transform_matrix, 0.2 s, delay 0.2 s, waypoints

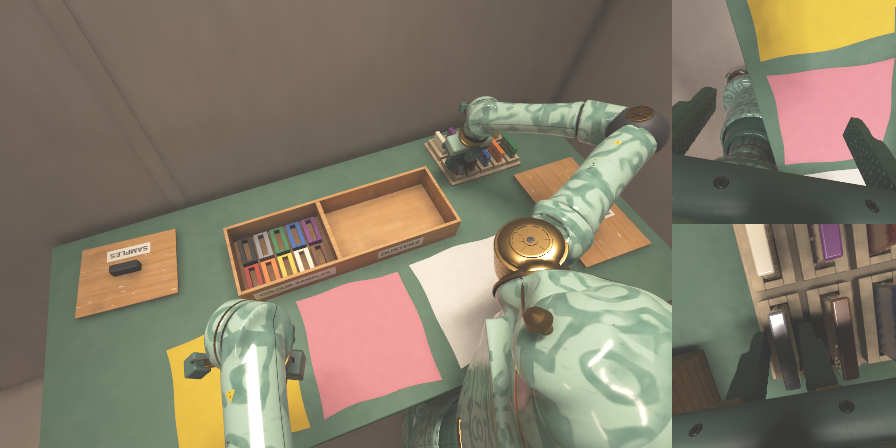R 125 -677 50, 10 -22 -97, -91 -42 0, 26. L 474 -32 256, 0 0 -100, 0 -100 0, 110. Base. Camera 356 78 870, 8 -54 -84, -99 -9 -4
right matrix: 0.408 -0.907 0.099 0.125 -0.880 -0.420 -0.220 -0.677 0.242 0.003 -0.970 0.050; gripper: 0.026
left matrix: 1.000 -0.001 -0.002 0.474 -0.001 -1.000 0.000 -0.032 -0.002 0.000 -1.000 0.256; gripper: 0.110
base: 0.000 0.000 0.000

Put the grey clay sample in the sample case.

right matrix: 0.401 -0.911 0.097 0.124 -0.884 -0.412 -0.221 -0.677 0.241 0.003 -0.971 0.050; gripper: 0.023
left matrix: 1.000 0.000 0.000 0.475 0.000 -1.000 0.000 -0.031 0.000 0.000 -1.000 0.256
base: 0.000 0.000 0.001
